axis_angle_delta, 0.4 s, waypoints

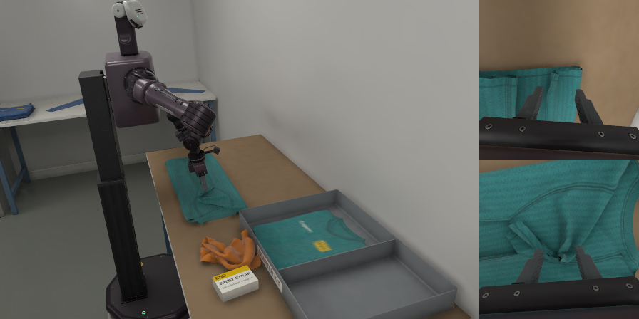R 267 -197 885, 13 1 -99, -4 -100 -1, 50. L 323 283 880, 42 1 -91, 91 3 42, 50. Base. Camera 14 -1662 1645, 25 88 -40, 95 -30 -5

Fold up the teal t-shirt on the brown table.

right position: 3.8 -0.9 8.3; rotation: 0.00 0.27 -0.96 20.5
left position: 0.1 -1.0 8.1; rotation: -0.19 0.56 0.81 16.2
base: 0.0 0.0 0.0
